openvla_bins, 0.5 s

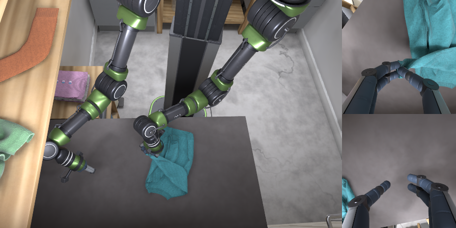R -382 248 1034, 4 45 89, -95 -27 17, 36, tips 0 -27 146, 12 26 147, -12 26 147. L -107 175 1096, -28 36 89, 78 63 -1, 0, tips 0 6 143, 12 -6 145, -12 -6 145. Base. Camera 1186, 7 -42 -91

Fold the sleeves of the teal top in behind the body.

128 128 128 128 128 128 72 128 128 128 128 128 128 128 128 128 125 125 133 131 129 130 1 128 128 128 128 128 128 128 128 128 128 128 128
